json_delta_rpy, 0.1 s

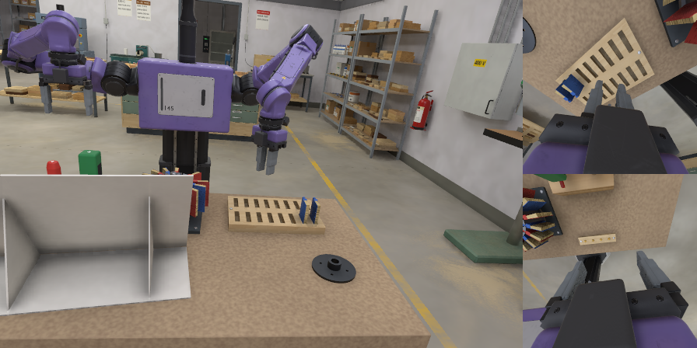R 369 -317 289, 0 0 -100, 0 -100 0, 94. L 492 239 177, -1 0 -100, -79 -61 0, 27. Base. Camera 1401 20 515, -91 21 -36, 18 98 10

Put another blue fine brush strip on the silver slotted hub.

{"left": {"position": {"x": 7.0, "y": 24.7, "z": -4.1}, "rotation": {"roll": 0.0, "pitch": 0.0, "yaw": 9.4}}}
